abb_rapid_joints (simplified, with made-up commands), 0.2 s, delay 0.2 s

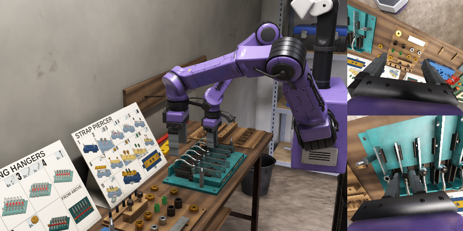R joints 148 -5 9 115 8 -38 33, 451 -177 81, 0 0 -100, 20 98 0, 30. L joints 163 29 14 103 -10 -82 44, 479 284 261, 0 0 -100, 0 100 0, 94. Torso joints 719. Base. Camera 177 1411 759, 26 -91 -32, -96 -26 -2
T_ROB_R: MoveAbsJ [147.8,-4.6,9.1,114.7,7.9,-38.2,33.3], v10, fine, tool0;
T_ROB_R: g_MoveTo 30.0;
T_ROB_L: MoveAbsJ [163.4,28.7,14.2,103.3,-10.0,-82.0,43.5], v10, fine, tool0;
T_ROB_L: g_MoveTo 94.0;
Set_torso [719.1];
Set_base [0.0,0.0,0.0];

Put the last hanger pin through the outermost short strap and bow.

T_ROB_R: MoveAbsJ [153.8,0.7,4.7,117.2,6.7,-42.8,30.2], v200, fine, tool0;
T_ROB_L: MoveAbsJ [163.3,28.5,14.3,103.3,-9.9,-82.1,43.6], v10, fine, tool0;
Set_base [-0.1,0.1,0.0];
